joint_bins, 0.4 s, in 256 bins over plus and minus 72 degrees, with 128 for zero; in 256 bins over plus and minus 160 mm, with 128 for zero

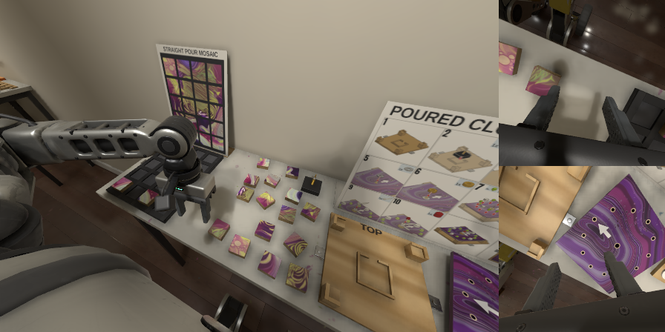R joints 78 87 -71 133 -85 96 3, 297 -324 132, 0 0 -100, 69 -72 0, 58. L joints 58 74 -66 140 87 -94 -106, 251 250 63, -15 -2 -99, -16 99 0, 58. Torso joints 376. Base. Head 25 44. Camera 115 35 433, 65 30 -69, 42 -91 0

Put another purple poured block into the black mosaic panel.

128 128 128 128 128 128 128 134 136 82 118 122 125 117 160 134 128 128 128 128 128 128
